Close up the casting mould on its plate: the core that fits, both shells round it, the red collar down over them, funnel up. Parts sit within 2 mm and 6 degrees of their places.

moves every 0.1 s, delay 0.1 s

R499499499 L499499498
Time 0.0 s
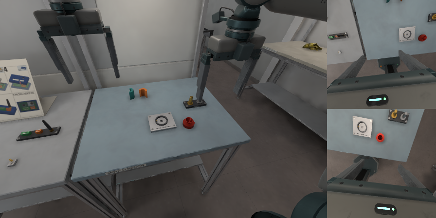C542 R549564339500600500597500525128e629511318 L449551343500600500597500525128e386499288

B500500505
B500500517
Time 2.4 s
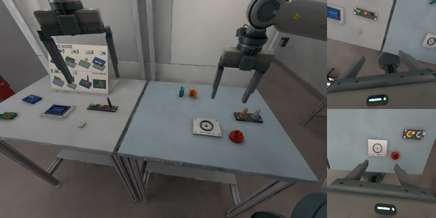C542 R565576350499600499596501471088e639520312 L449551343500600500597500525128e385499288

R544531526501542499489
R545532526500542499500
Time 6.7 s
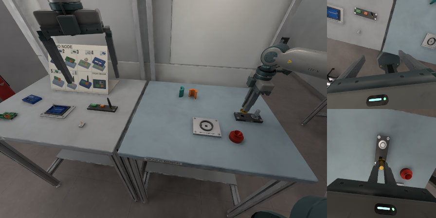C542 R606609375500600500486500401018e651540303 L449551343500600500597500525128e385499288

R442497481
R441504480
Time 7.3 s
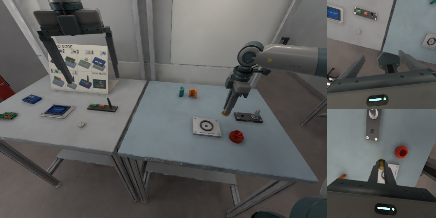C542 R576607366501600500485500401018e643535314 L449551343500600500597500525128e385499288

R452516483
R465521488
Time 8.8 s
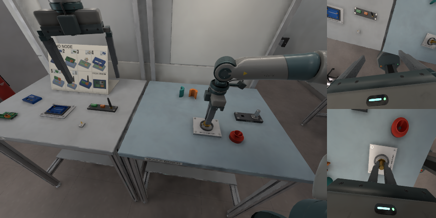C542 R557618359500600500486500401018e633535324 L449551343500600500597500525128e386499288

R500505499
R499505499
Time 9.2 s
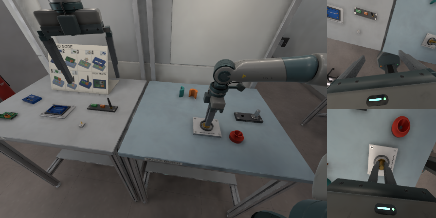C542 R557620359500600500486499401018e633537325 L449551343500600500597500525128e386499288

hold
hold
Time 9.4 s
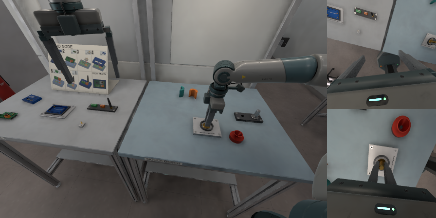C542 R557621359500600500486500401018e633537325 L449551343500600500597500525128e386499288

hold
hold
R499499499
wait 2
R499500499500500500524
hold
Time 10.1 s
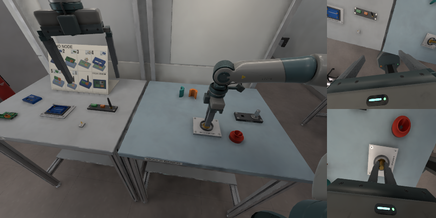C542 R557621359500600500486500401018e633537325 L449551343500600500597500525128e386499288

hold
hold
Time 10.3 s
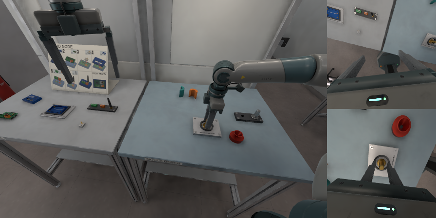C542 R557621359500600499486499401042e633537325 L449551343500600500597500525128e386499288

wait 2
R499482499
R498466502500501500500
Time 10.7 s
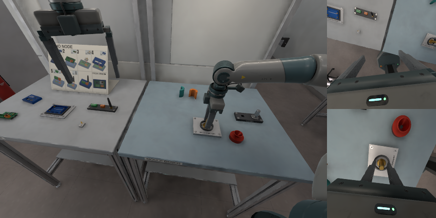C542 R557621359500600499486499401042e633537325 L449551343500600500597500525128e386499288

R496460510501508500500
R493467518500518500504
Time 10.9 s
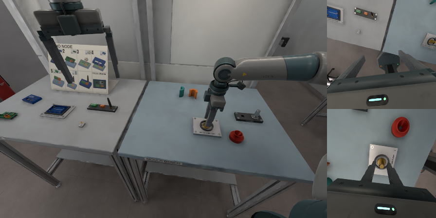C542 R557616359500600500485500401042e633535324 L449551343500600500597500525128e386499288

R491479523500530500500e482486512
R491488524500538499504e481487513
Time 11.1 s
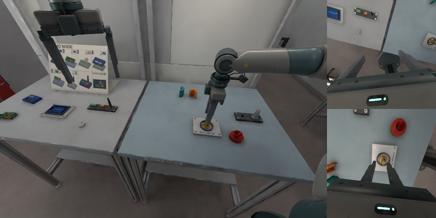C542 R556610363499600500477500403046e632533325 L449551343500600500597500525128e385499288

R491494525500543499500e480490514
R490496527500544500500e479493515
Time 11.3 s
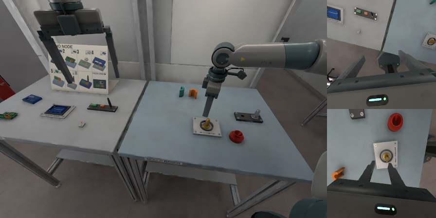C542 R554607367500600500456500410050e629530327 L449551343500600500597500525128e386499288

R490498529500545500500
R489500531501544500505
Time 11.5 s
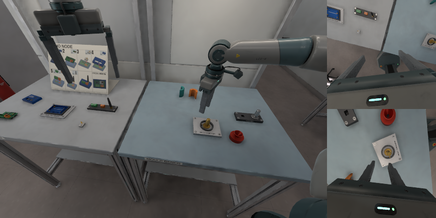C542 R553607372500600499433499426050e626529329 L449551343500600500597500525128e386499288

R489501531501544499500
R488500532501544500503
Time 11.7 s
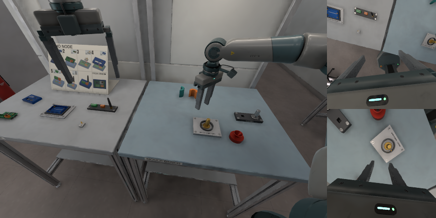C542 R551607377500600499416499447055e622528332 L449551343500600500597500525128e386499288

R488499531501545500500e473496516
R488499531501545500503e473495515
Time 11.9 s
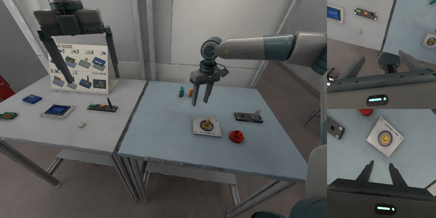C542 R549607382500600499406500465058e618528335 L449551343500600500597500525128e386499288

R489499531501545499500
R489500532501544499503
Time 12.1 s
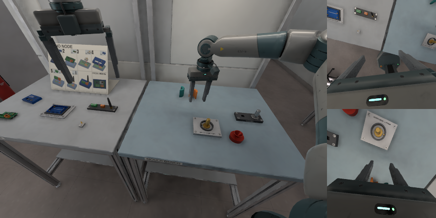C542 R547607387500600499400500492061e613527337 L449551343500600500597500525128e386499288

R489500532501544500500
R489500532501544500503
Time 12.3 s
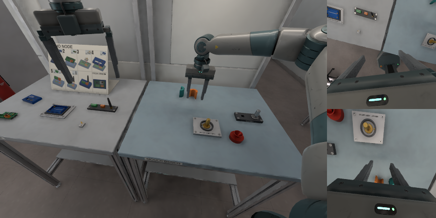C542 R545607395500600499404500526064e608526340 L449551343500600500597500525128e386499288

R489499532501544500500
R489500532501544500503
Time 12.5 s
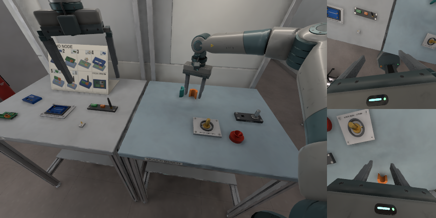C542 R543608401500600499414500551067e604527342 L449551343500600500597500525128e386499288

R489500531501545500500e464501514
R489500531501545500500
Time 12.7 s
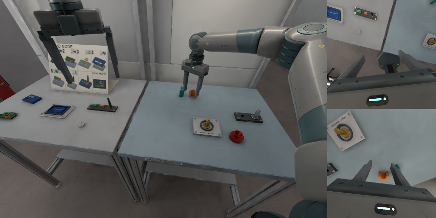C542 R542608405500600499426500568070e598527344 L449551343500600500597500525128e386499288

R489499530501545499500
R490500528500544499505
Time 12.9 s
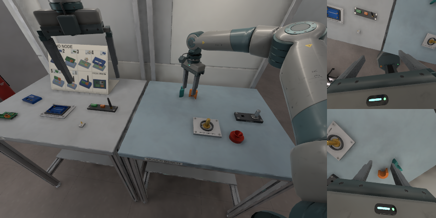C542 R539608412499600499454500589070e592527346 L449551343500600500597500525128e386499288

R491502525500544499500
R492503522501542500500
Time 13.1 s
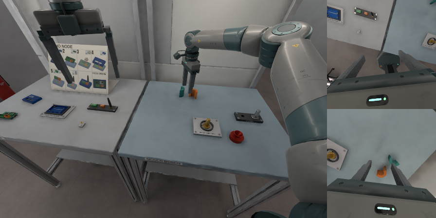C542 R537608418500600499480501598075e586528348 L449551343500600500597500525128e386499288

R492507521501533500500
R492511520501522500500
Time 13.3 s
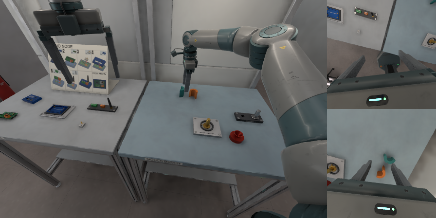C542 R536609421500600499501501600075e580529350 L449551343500600500597500525128e386499288

R495510514
hold
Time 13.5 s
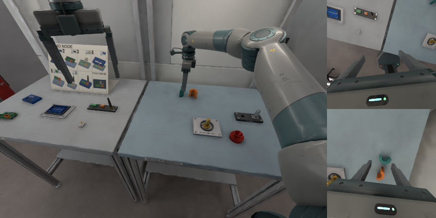C542 R534611426500600499523501597075e575532351 L449551343500600500597500525128e386499288

R500500500501501500500
R500498498
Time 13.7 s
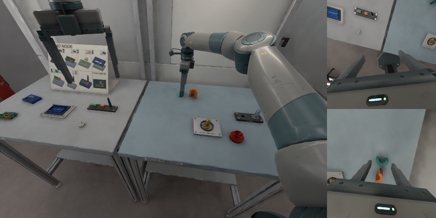C542 R534612428500600499526501596075e572534352 L449551343500600500597500525128e386499288

hold
R500501499
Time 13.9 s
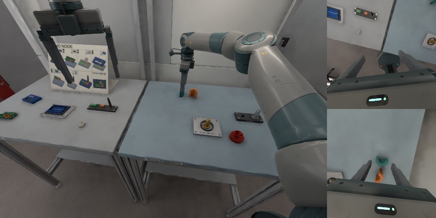C542 R534612428500600499527501596075e573534352 L449551343500600500597500525128e386499288

R500513499
R500525499500499500500
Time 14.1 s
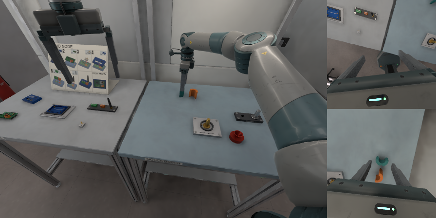C542 R534612428500600500527500596075e572534352 L449551343500600500597500525128e386499288

R501531498
R501528498
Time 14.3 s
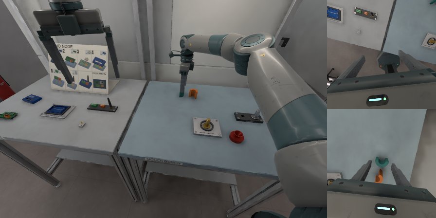C542 R534616428500600499527501596075e572536352 L449551343500600500597500525128e386499288

R500517498
hold
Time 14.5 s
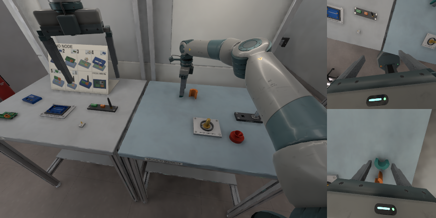C542 R534621428500600499526501597075e572539353 L449551343500600500597500525128e386499288

hold
R500498498500500500461
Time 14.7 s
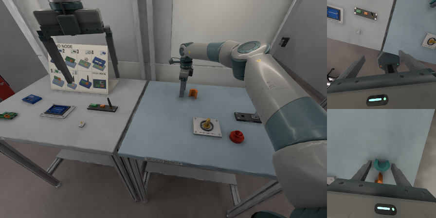C542 R534624428500600499526501597075e572540353 L449551343500600500597500525128e386499288

hold
hold
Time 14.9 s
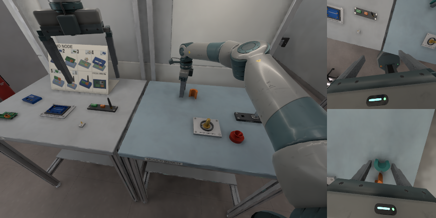C542 R534624428500600500526501597075e572540353 L449551343500600500597500525128e386499288

hold
hold
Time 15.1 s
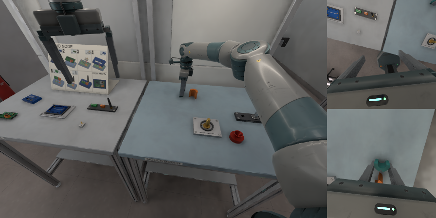C542 R534624428500600499526501597049e572540353 L449551343500600500597500525128e386499288

hold
hold
hold
R501499498
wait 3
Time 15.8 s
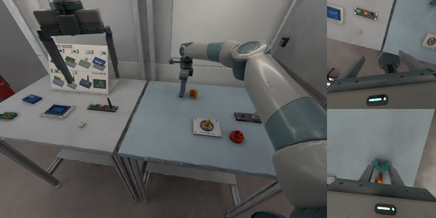C542 R534624428500600499526501597049e573540353 L449551343500600500597500525128e386499288

R502488491
R503477484500497500500
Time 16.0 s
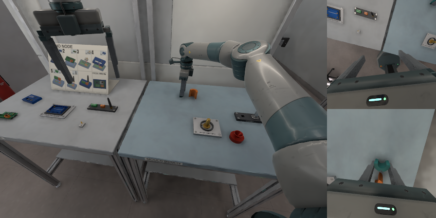C542 R534624428500600499526501597049e573540353 L449551343500600500597500525128e386499288

R504474480501484500500
R505480478500470500500
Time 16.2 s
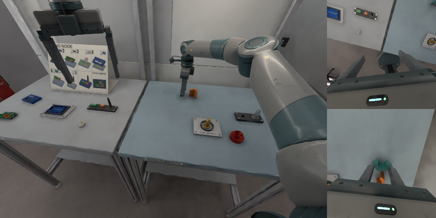C542 R535621426500600500525500597049e576537352 L449551343500600500597500525128e386499287

R505487477500461500500
R505489475499458500500e520492494
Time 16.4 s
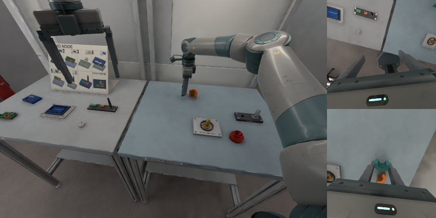C542 R536617421500600500503500600049e581533351 L449551343500600500597500525128e386499288

R506490472500457500500e524490492
R506490470500457500500
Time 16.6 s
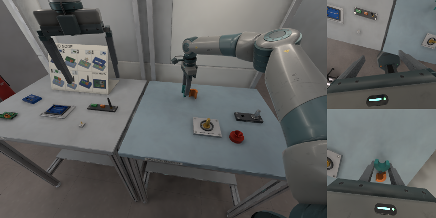C542 R537615417500600500477500597049e585532349 L449551343500600500597500525128e386499288

R507490468500458500500
R507490468499458500500
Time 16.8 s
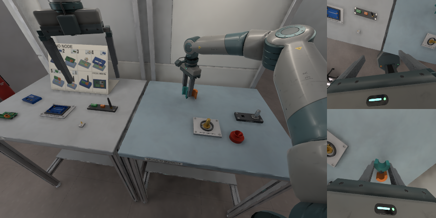C542 R538614412500600501452499588049e591529347 L449551343500600500597500525128e386499288

R507490468499458500500
R507491468499457500500
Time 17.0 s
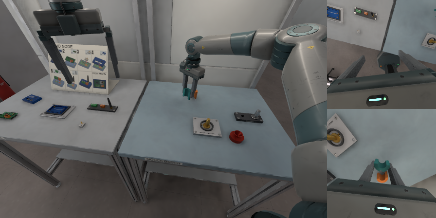C542 R539612407500600500431500573049e596528346 L449551343500600500597500525128e386499288

R506490467500457500500
R507490467500457500500
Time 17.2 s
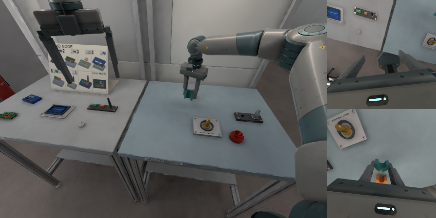C542 R540611401500600500415500552049e600528343 L449551343500600500597500525128e386499288

R507490467499458500500e520496489
R507490468499458500500
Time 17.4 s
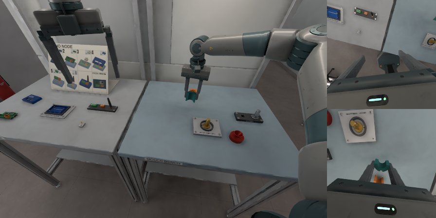C542 R542609395500600501404500528049e605527341 L449551343500600500597500525128e386499288

R507490468499457500500
R507491467499457500500
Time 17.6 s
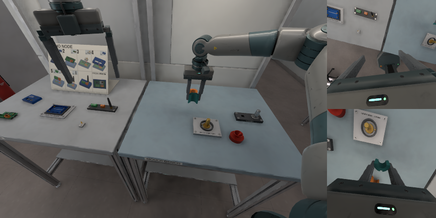C542 R543607390500600500400500502049e609526339 L449551343500600500597500525128e386499288

R507491467499457500500
R507490468500458500500
